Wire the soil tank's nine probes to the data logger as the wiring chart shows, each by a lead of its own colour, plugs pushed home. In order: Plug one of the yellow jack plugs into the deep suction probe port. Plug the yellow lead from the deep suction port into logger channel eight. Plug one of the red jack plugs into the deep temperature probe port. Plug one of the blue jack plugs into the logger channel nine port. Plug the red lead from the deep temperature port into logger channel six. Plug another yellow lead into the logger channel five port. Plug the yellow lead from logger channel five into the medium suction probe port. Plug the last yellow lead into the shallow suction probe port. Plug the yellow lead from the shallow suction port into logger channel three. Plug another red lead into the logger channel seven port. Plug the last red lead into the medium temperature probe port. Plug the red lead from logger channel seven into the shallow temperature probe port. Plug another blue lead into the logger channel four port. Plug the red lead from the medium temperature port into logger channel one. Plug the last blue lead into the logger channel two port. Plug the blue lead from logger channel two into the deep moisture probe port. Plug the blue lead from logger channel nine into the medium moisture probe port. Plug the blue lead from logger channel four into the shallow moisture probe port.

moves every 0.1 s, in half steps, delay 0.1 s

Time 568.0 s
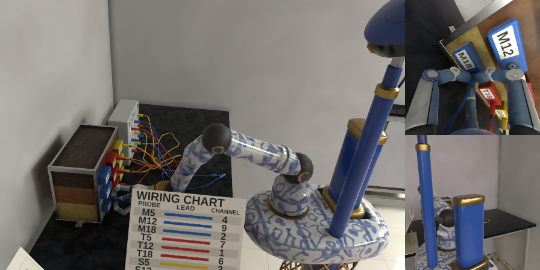C530 R431736516406534505488453587013t500486631i513507628m485505631e521642488

Rm498501500
Rt500497501i502501502m498502501
R502498500t500497501i502501503m499503501
R520492498t500497501i502501503m499503501e508490490
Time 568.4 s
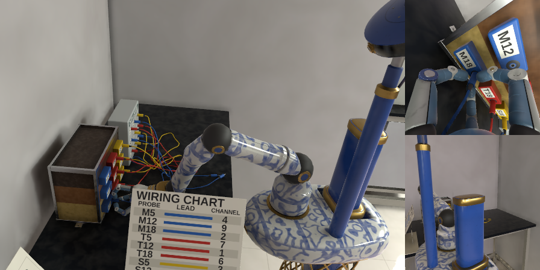C530 R432736516406534505488453587020t500482632i515508630m483507631e521642488

R538482498t500498501i502501503e516474486
R548464499i502501502m500502501
R552450499500500498500m500501501
R556440499500502484500
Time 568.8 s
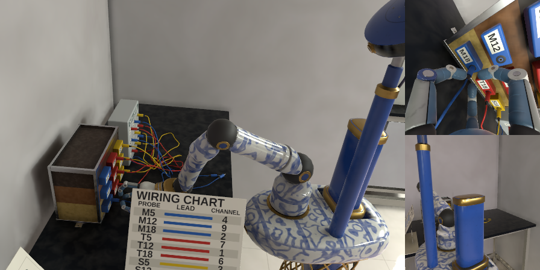C530 R440730516406534505487453587024t500480632i517509632m483510632e525637487

R558436501500506468500
R558448503497508454500
R556462503495510444500
R552468505495510438500
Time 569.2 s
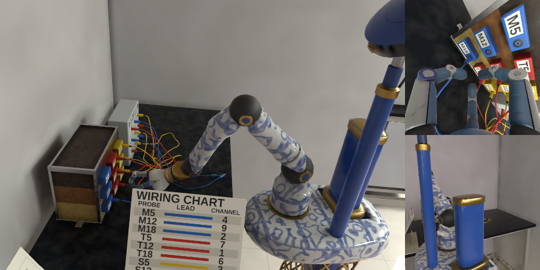C530 R453719515421560507478461589024t500480633i518510632m482510632e544612491

R552468509495510436500
R548466513497510440500
R546464511495510440500e529482590
R552468511493502440500
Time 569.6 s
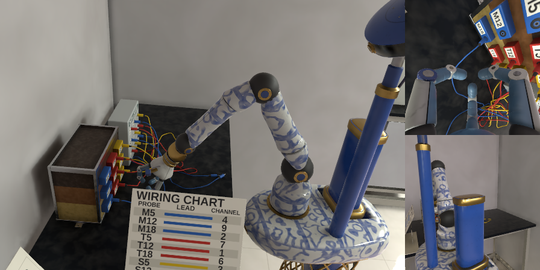C530 R463714516449586509471474592024t500480633i518510632m483510632e554604505

R558474511491490442500
R556484525496472458500
R550494537498452476500
R546500543500442488500
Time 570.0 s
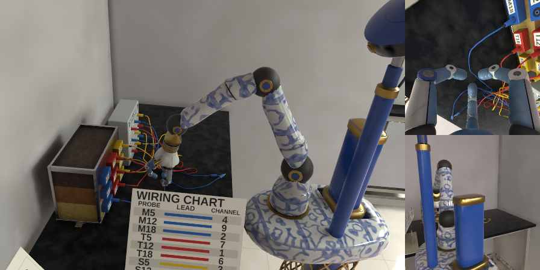C530 R476710519480598501452489587024t500480633i518510632m483510632e557603516

R545504543500440494500
R543504544500438496500
R542504544500440496500
R543504544500438496500
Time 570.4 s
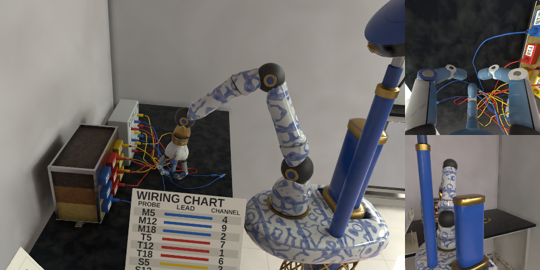C530 R487710530484598492416491553024t500480633i518510632m483510632e564602526

R543504544500438496500e522504540
R540504542498440498500
R540504544498440498500
R540504542500440498500
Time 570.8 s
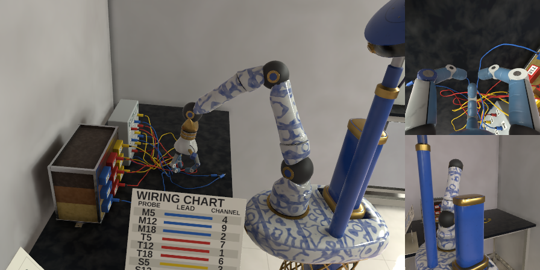C530 R495711537488598486402491517024t500480633i518510632m483510632e568602532

R540504542500438498500
R538508540498438498500
R534512538496440498500
R530518534494440498500
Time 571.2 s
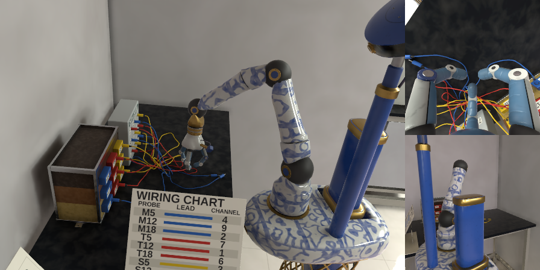C530 R504712547496598481406490466024t500480633i518510632m483510632e572605540

R526524530492440498500e499528554
R522526526490440496500e495534558
R522526524488440494500
R520526524490440494500
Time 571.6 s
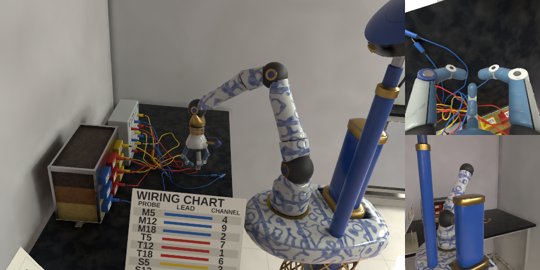C530 R510717552507596474430487430024t500480633i518510632m483510632e571611552

R520526524490442494500
R522526524490442492500
R522526524492440490500
R520526524494440490500
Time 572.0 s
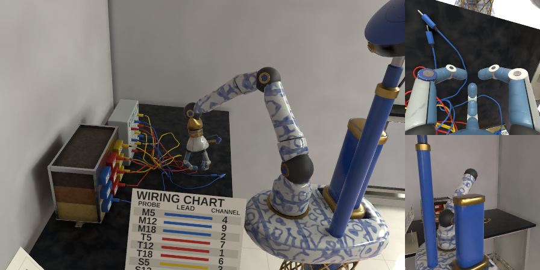C530 R515723557523594474466482407024t500480633i518510632m483510632e567619560

R520526522494442490500
R520526522494442488500
R520524522496442488500
R520524522498440488500e480526510
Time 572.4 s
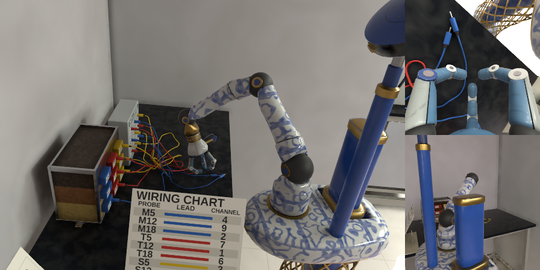C530 R520728562537591481502479402024t500480633i518510632m483510632e563624563

R520524522498440488500
R518524520498444488500
R518522516500450490500
R514516512502462492500
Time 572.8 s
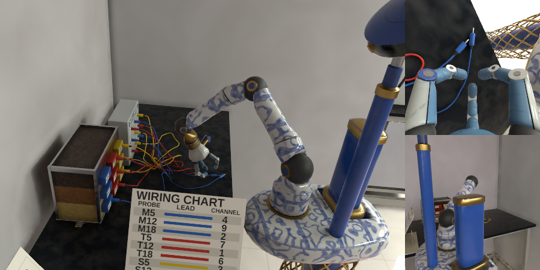C530 R524733566548587498541475412024t500480633i518510632m483510632e559629564

R510510510502472494500
R506506506502484496500
hold
hold
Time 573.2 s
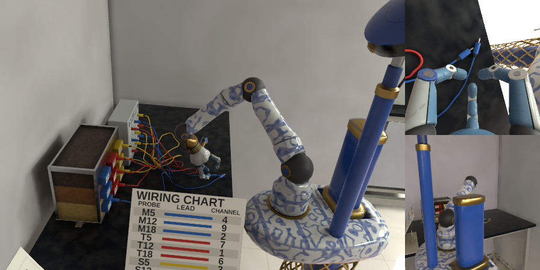C530 R527736568551586507555474421024t500480633i518510632m483510632e557630564

hold
R508512516
R518528534
R522538544500502502500
R520538538
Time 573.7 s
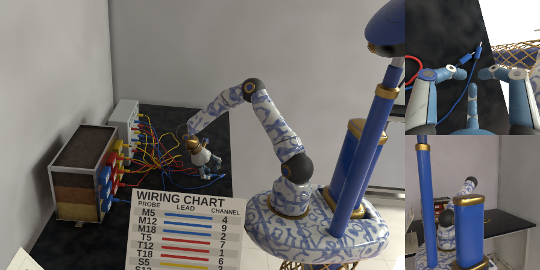C530 R529740573551586507554474420024t500480633i518510632m483510632e558633566

R512536524
R504532510t500503500i498499500m502499500
R500520500500500500500t500505500i496498500m504498500
R500508500t500505500i496498500
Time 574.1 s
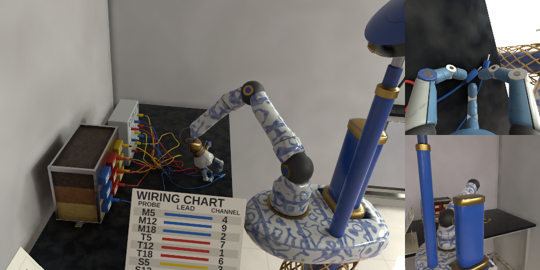C530 R531747577551586507554474420023t500481633i517510632m483510632e558636569

R502508502t500504500i496498500m503497501
R502508502t500503500i500500501m502497501
Rt500500499i497498499m500498499
Rt500501498i495497497m501497497
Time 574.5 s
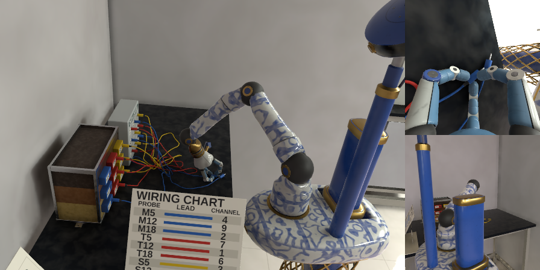C530 R531747577550586506554474420015t500486633i515509632m488509632e558637569

hold
R502508500i496497498m501497499
hold
Ri498498500
